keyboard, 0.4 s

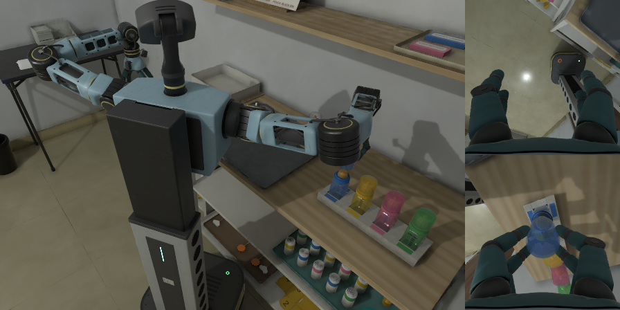R 398 678 846, 0 100 0, 93 0 37, 35, tips 19 -25 130, 19 26 130, -19 26 131, -19 -25 130. L -392 604 1219, 0 100 0, 94 0 -34, 112, tips 19 66 131, 19 -66 131, -19 -66 131, -19 66 131. Base. Camera 893, 0 62 78, 100 0 0

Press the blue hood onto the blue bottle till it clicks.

R> d1 f12 s4 i5 j2 x15
